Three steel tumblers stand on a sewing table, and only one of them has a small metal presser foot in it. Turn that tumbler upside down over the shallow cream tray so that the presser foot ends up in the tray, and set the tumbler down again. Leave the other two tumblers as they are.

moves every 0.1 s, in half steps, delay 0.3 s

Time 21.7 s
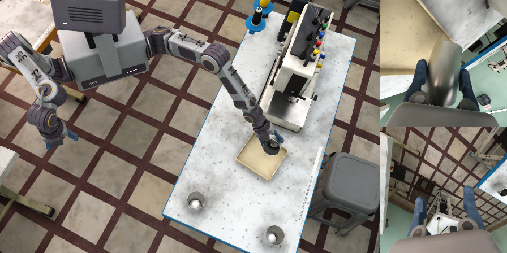C565 R404768362500600500593500536072e375716416 L598838391556573462581442509062e531757440

hold
L502492500508508497500
L506484501519520493500
L514476500535538489500
L518478498547556487500
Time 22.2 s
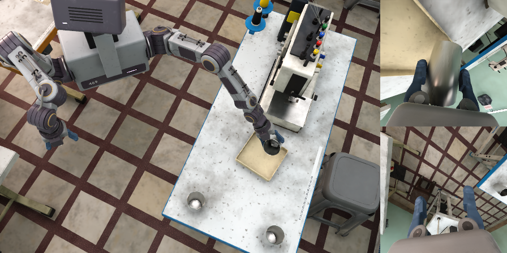C565 R404768362500600500593500536072e376716416 L599837391556574462581441506062e531757440

L522488495554568482500
L523502491556574478500
L522518487553576473500
L520526481547576463500
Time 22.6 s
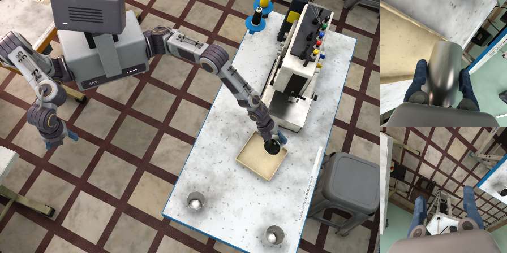C565 R404768362500600500593500536072e376716416 L601834391551578465574439472062e530757438

L515534478540570452500
L511534476528564442500
L505530479518552439500
L502522484510540442500e474528469
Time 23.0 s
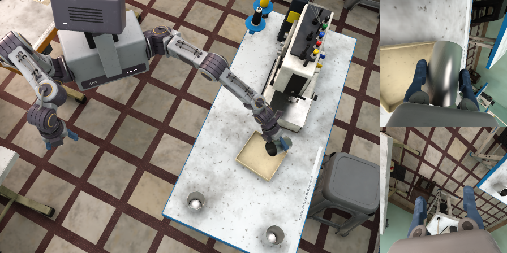C565 R404768362500600500593500536072e376716416 L605838388552578465539442429062e529766434

L498512488505528451500
L499506492504518459500
L497502494501514465500
L497502494502512469500
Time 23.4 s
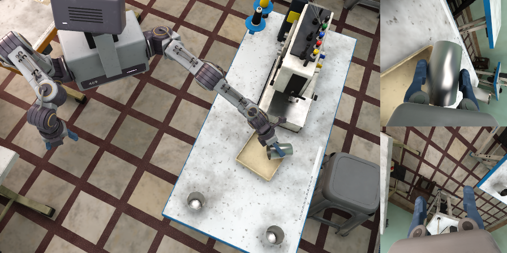C565 R404768362500600500593500536072e376716416 L605842385566560455497443418062e525771428

L495500497500510470500
L495498497500508470500
L494498497500508468500
L494496497500508468500
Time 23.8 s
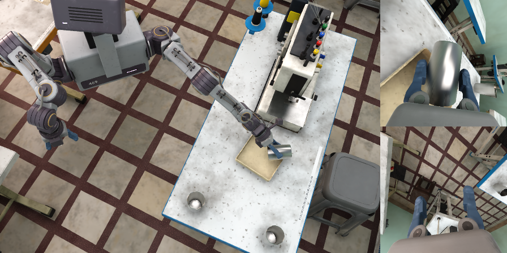C565 R404768362500600500593500536072e375716416 L605843384572550451483445418062e522775426

L494496497498506468500
L492490497497506464500
L490484497496506456500
L486474500496506444500
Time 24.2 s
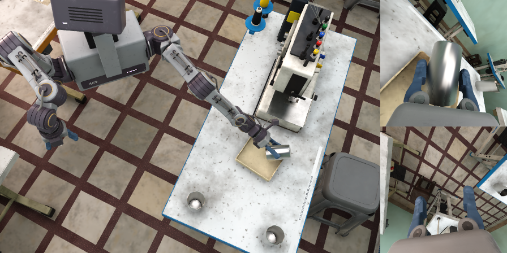C565 R404768362500600500593500536072e375716416 L604842383578536448469449420062e519778423

L480454499494504430500
L472432502493500418500
L466414503494496414500
L466406505495494418500
